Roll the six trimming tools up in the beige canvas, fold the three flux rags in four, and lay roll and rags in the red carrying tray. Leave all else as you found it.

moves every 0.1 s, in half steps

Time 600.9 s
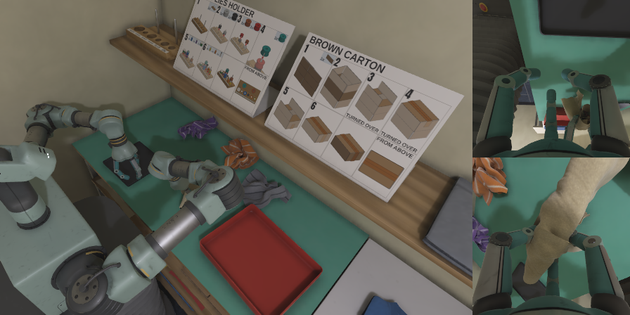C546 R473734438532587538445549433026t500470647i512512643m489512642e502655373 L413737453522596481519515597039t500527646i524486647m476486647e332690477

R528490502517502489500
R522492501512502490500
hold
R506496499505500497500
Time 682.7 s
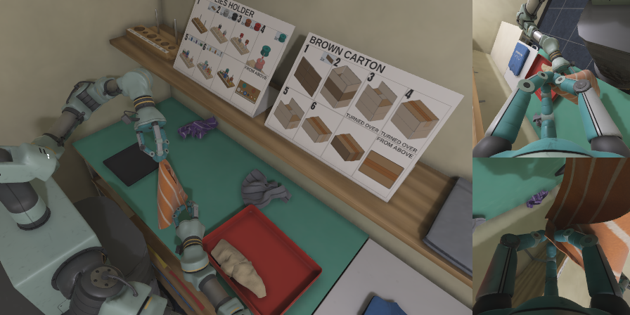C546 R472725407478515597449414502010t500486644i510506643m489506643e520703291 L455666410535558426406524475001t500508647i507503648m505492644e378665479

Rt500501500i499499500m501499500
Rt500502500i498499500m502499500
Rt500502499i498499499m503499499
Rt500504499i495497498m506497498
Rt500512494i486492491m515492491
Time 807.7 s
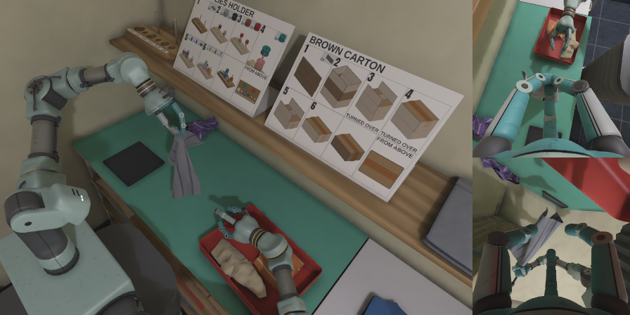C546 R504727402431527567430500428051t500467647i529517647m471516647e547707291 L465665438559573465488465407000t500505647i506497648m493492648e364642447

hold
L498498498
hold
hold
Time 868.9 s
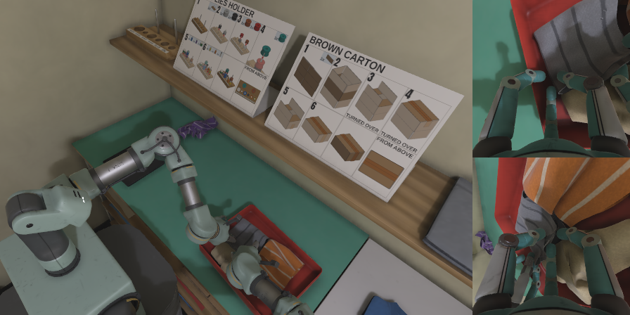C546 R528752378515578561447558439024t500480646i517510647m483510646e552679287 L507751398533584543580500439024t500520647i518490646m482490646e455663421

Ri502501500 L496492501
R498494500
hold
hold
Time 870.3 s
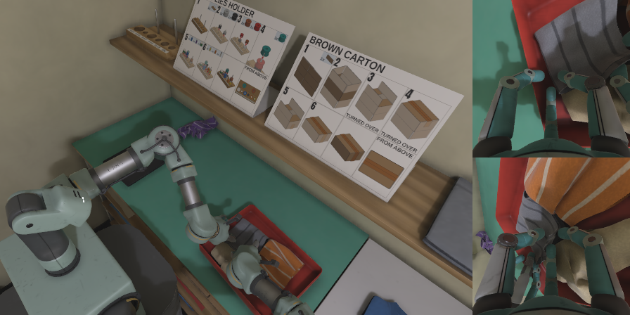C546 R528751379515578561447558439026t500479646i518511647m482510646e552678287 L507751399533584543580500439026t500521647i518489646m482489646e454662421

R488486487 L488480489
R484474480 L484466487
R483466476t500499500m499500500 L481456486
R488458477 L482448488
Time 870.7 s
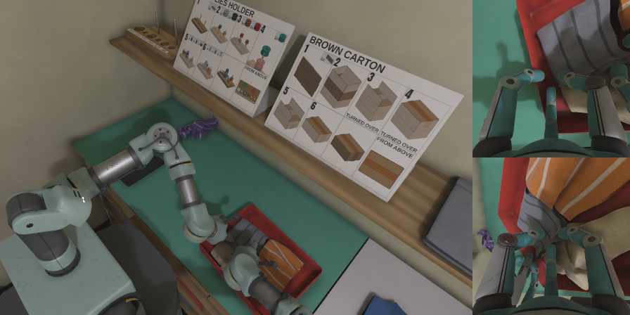C546 R526747376515578561447559439027t500479646i518511647m482510646e552677285 L505745396533584544579500439026t500521647i518489646m482489646e454659421

R494454480498500502500i501500500m499501500e498462481 L485444495t500501500i501500500m499500500
R499448484493500505500 L485442501
R503442484490498508500t500499500i501501500m499501500 L485440505t500501500i501499500m499499500
R507438485487498512500 L482442507
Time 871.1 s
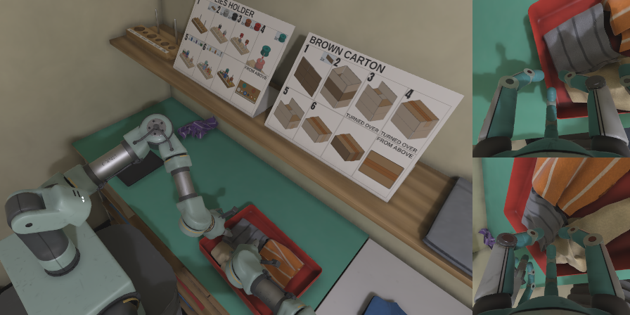C546 R526739373513580558446555436029t500478646i519511647m481511646e552670282 L503737396533584543580500439028t500522647i519489646m481489646e451652421

R509434488487496514500 L480442510
R508438489487496512500 L481448510
R506448491490496510500 L484458509
R503466495
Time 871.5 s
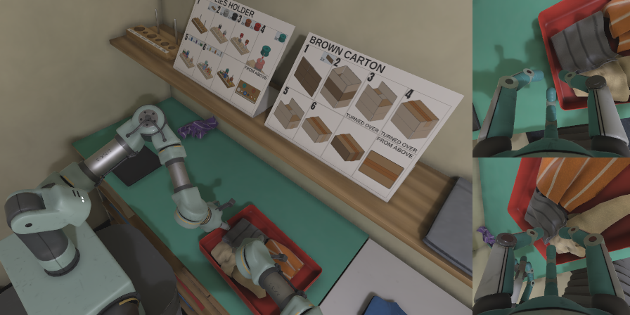C546 R527730371506585553444547432029t500477646i519512647m480511646e550662278 L500729398533584543580500439029t500522647i519489646m481488646e447645423

L493486503
hold
hold
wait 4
L498498502
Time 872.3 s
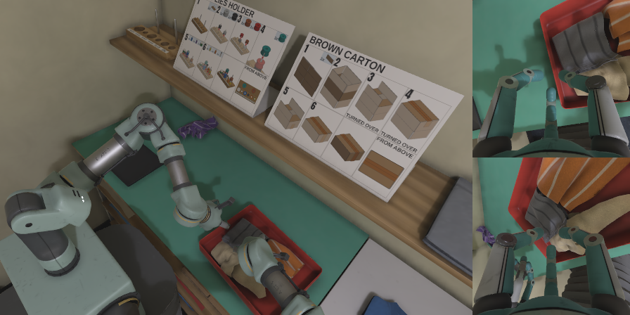C546 R528729370505585552444546431029t500477646i519512647m480511646e550661277 L500728398533584543580500439029t500522647i519489646m481488646e446644423

hold
hold
L488494518500496498500
L480488539501492494500
L468480567502484490500
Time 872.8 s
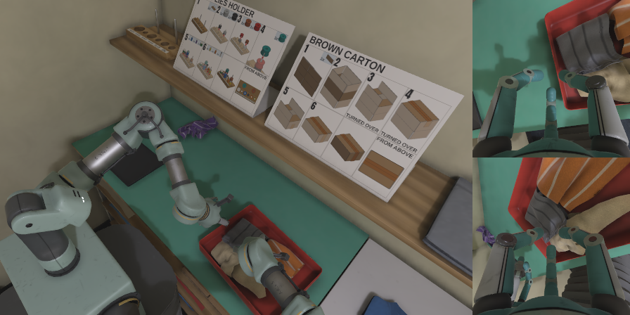C546 R528729370505585552444546431029t500477646i519512647m480511646e550661277 L498727402533583545581499441029t500522647i519489646m481488646e444644425

L459476589502478488500
L452476604502476488500
L450478612503476486500
L452484613503476486500
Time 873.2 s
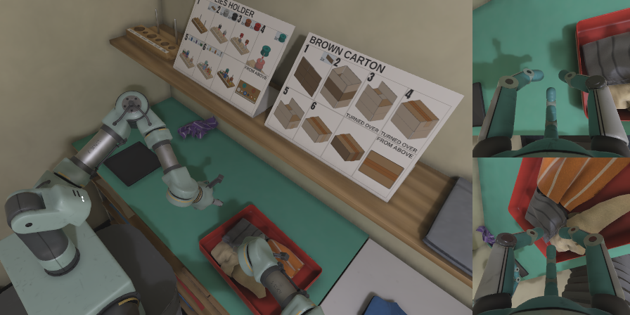C546 R528729371505585552444546431029t500477646i519512647m480511646e550661277 L492724419533580550588493452029t500522647i519489646m481488646e433642434

L454492613503476486500
L454496613502476488500e423508545
L454498613502476488500
L454498613503478486500
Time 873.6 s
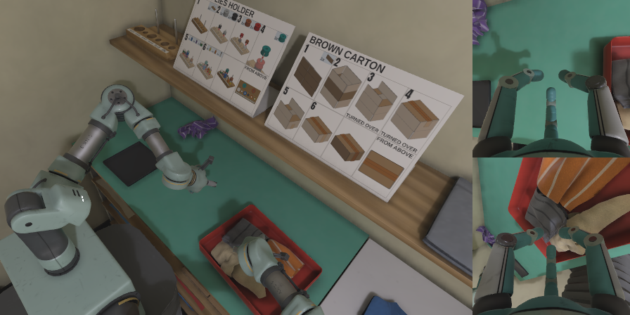C546 R528729370505585552444546431029t500477646i519512647m480511646e550661277 L485723437531577555593488464029t500522647i519489646m481488646e420643442

L454500613503478486500
L454502615504478489500
L454502615504478489500
L454504615504478489500
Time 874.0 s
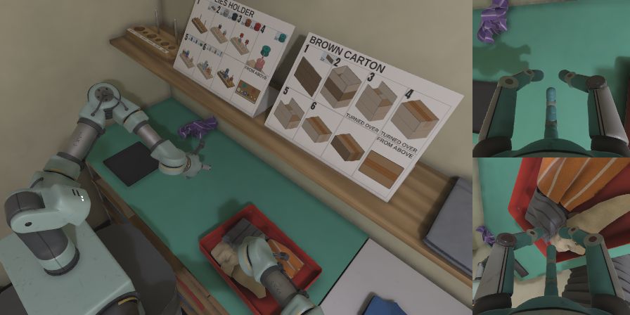C546 R528729371505585552444546431029t500477646i519512647m480511646e550661277 L478724456530574560595482476029t500522647i519489646m481488646e406646448

L455504615502478488500
L455506615502478488500
L457506616502478488500
L457508616502480488500e446532515
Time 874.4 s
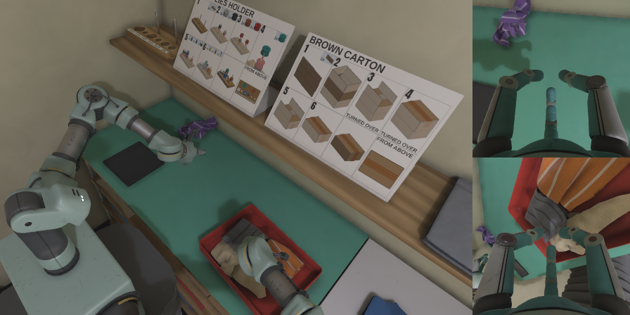C546 R528729371505585552444546431029t500477646i519512647m480511646e550661277 L471725476527572564596476487029t500522647i519489646m481488646e395652452

L457510616504480489500e454532513
L459512616504480489500e463532511
L460514614504480489500
L460516614502480488500
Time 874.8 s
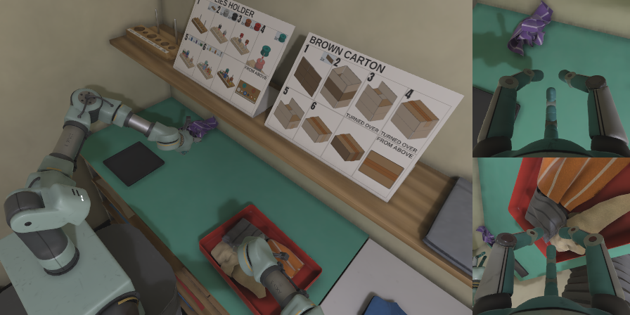C546 R528729371506585552444546431029t500477646i519512647m480511646e550660277 L466727492524569568596471496029t500522647i519489646m481488646e387656454

L459520616502482488500
L461522617502482490500
L462524615504482491500
L467522597504484493500
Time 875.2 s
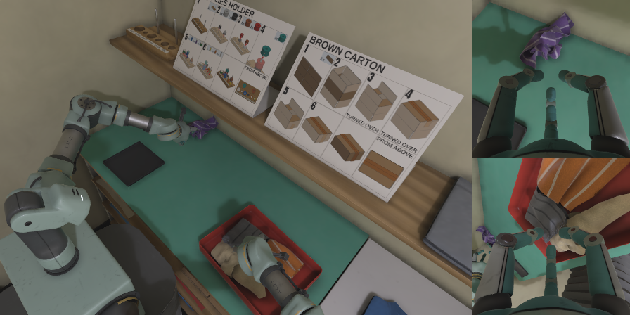C546 R528729371506585552444546431029t500477646i519512647m480511646e550660277 L459731514520567571593465507029t500522647i519488646m481488646e384663456

L474518576504488493500
L484510546
hold
L495498505
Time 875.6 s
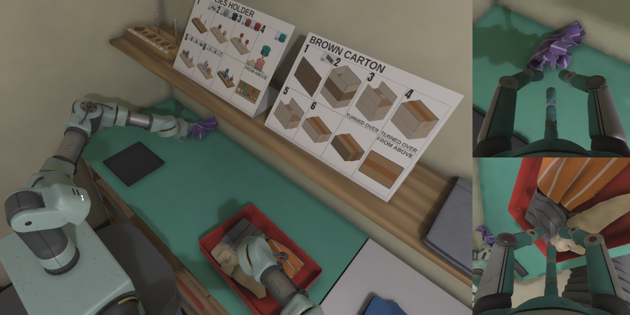C546 R528729371506585552444546431029t500477646i519512647m480511646e550660277 L457734522519566573592462511029t500522647i519488646m481488646e384668456

L498496500500500500500
hold
hold
hold
L498500502505494495500
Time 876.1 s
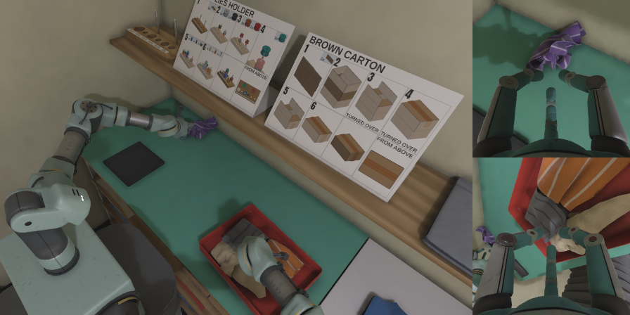C546 R528729371506585552444546431029t500477646i519512647m480511646e550660277 L456734522519566573592462511029t500522647i519488646m481488646e384668456

L496504507508488491500
L495512515515480485500t500496499i496503499m504503499
L496518522520476482500t500498500i498501500m502501500e530528502
L495524525521472480500t500495499i494504498m506504498e549508498
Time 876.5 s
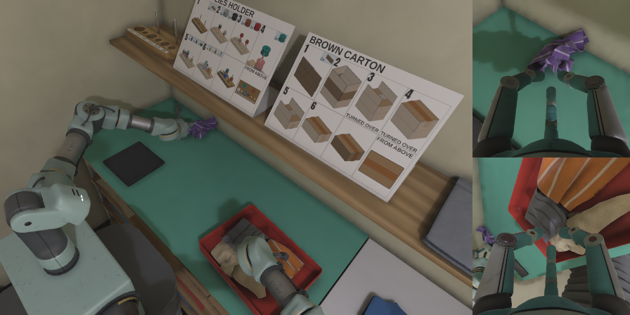C546 R528729371506585552444546431029t500477646i519512647m480511646e550660277 L456735525516560578588455516024t500520646i517490646m483490646e385671456

L494524527521474480500t500499501i499500501m501500501e575488495
L496520530518476481500t500496498i496503498m504503498e586480491
L493516531517478485500t500500501i501500501m499500501e580486488
L493514531513482488500e565504491
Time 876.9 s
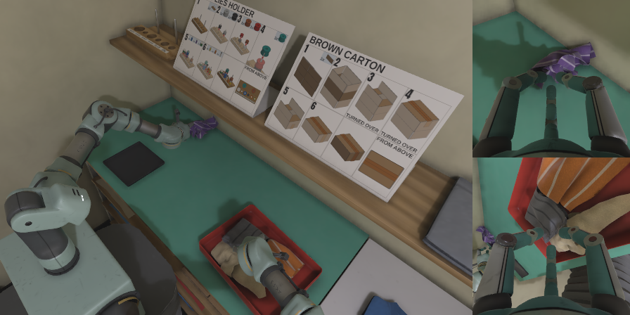C546 R528729371506585552444546431029t500477646i519512647m480511646e550660277 L455739530510550586580445523017t500517646i514492645m486492645e397668455

L494518529510488490500e550520494
L496520530e531530496
L496522530e520542500
L498520530e510550502
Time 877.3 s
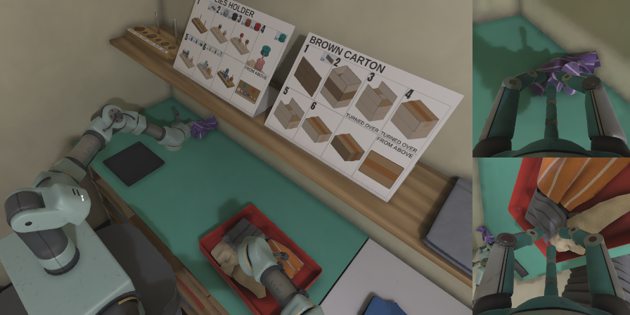C546 R528729371505585552444546431029t500477646i519512647m480511646e550660277 L455743535508546589576440524020t500518647i516491646m484491646e402671455

L498520530e510550502
L499516526e513542499
L500510520e515534499
Re501496504 L500506510
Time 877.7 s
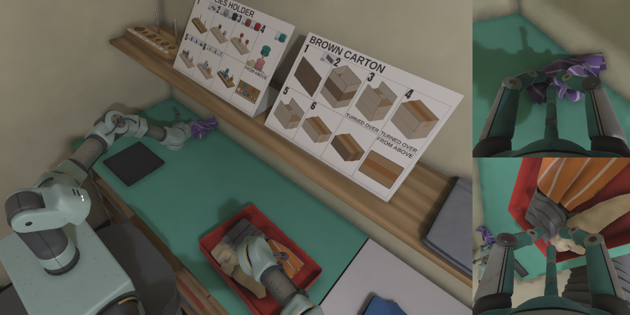C546 R528729371506585552444546431029t500477646i519512647m480511646e550661277 L455746540508546589576440524020t500518647i516491646m484491646e403677455

hold
hold
hold
hold
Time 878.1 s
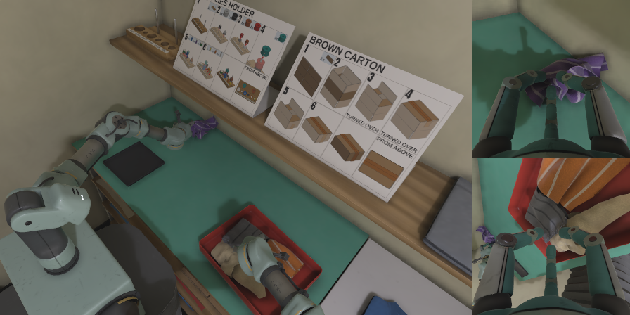C546 R528729371505585552444546431029t500477646i519512647m480511646e550660277 L455747541508546589576440524020t500518647i516491646m484491646e403678455

hold
hold
hold
L498494498
hold
hold
L499496496
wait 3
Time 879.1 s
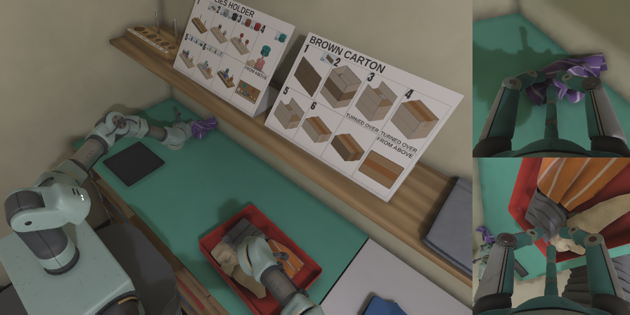C546 R528729371505585552444546431029t500477646i519512647m480511646e550660277 L455746541508546589576440524020t500518647i516491646m484491646e403678455

L498498502
L497498505e502520500
L498500510e502528500
L497500514e506526499
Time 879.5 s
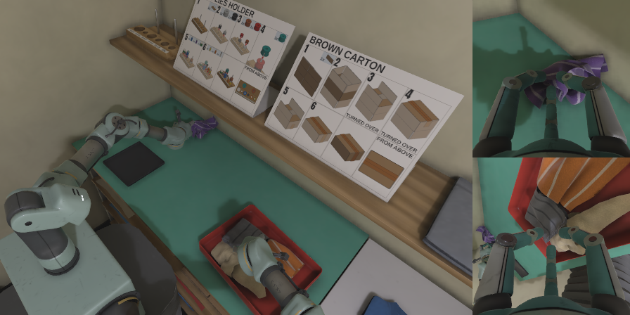C546 R528729371505585552444546431029t500477646i519512647m480511646e550660277 L455747542508546589576440524020t500518647i516491646m484491646e403680455

L499500514e509526498
L501500515
L505498513
L505500513
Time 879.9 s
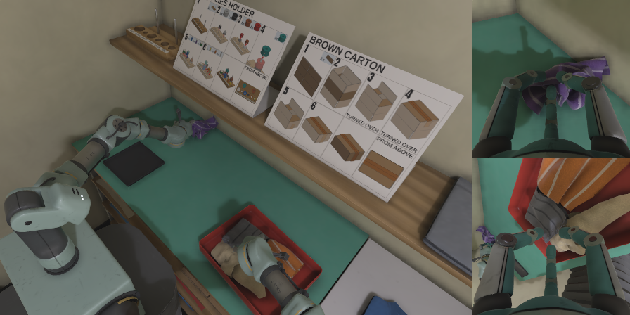C546 R528729371506585552444546431029t500477646i519512647m480511646e550660277 L455747545508546589576440524020t500518647i516491646m484491646e404682454

L509500514
L507500514
L508500510
L507500508
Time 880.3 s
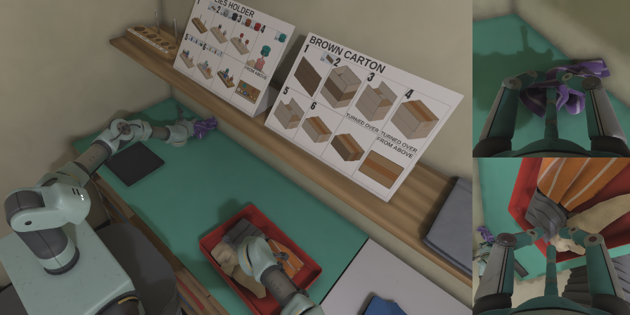C546 R528729371505585552444546431029t500477646i519512647m480511646e550660277 L457748547508546589576440524020t500518647i516491646m484491646e406685453

hold
hold
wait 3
L498496500
L500496502
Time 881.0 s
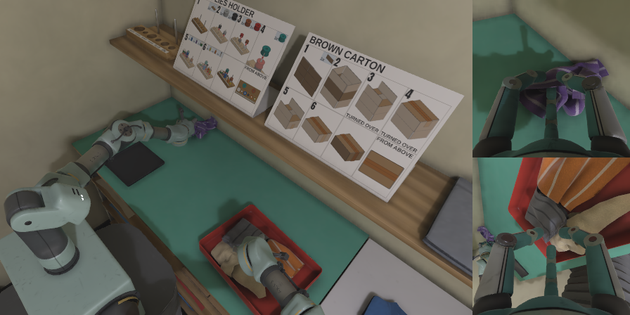C546 R528729371505585552444546431029t500477646i519512647m480511646e550660277 L458748548508546589576440524020t500518647i516491646m484491646e408686453

L500496502
L501496504
hold
L501496504
